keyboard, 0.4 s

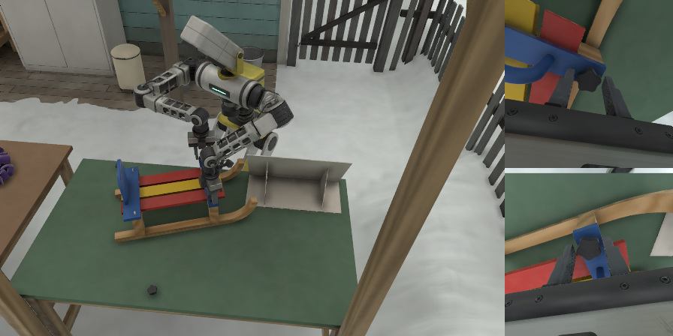R -190 1152 1264, 0 100 -1, 99 0 14, 41. L -132 1153 1029, 0 100 0, 40 0 -92, 41. Base. Camera 1318, 1 69 72, 100 -2 0

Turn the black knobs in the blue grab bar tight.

R> q12 x13 L> q43
